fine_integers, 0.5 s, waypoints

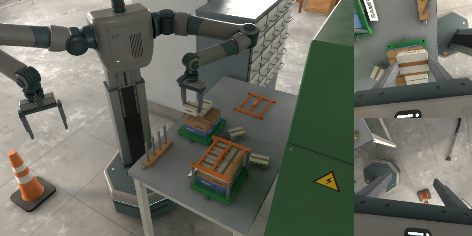R 382 -466 283, 0 0 -100, 0 -100 0, 128. L 399 214 181, 0 0 -100, -86 -51 0, 82. Base. Camera 1507 -358 1070, -73 32 -61, 43 90 -4
38187,-46550,28262,-31393,-10,37,12800,39898,21384,18090,27297,-15507,-40,8245,0,0,0

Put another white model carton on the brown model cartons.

38182,-46539,28264,-31398,-11,20,12800,39792,21436,15082,27465,-15340,46,7376,-5,10,-4
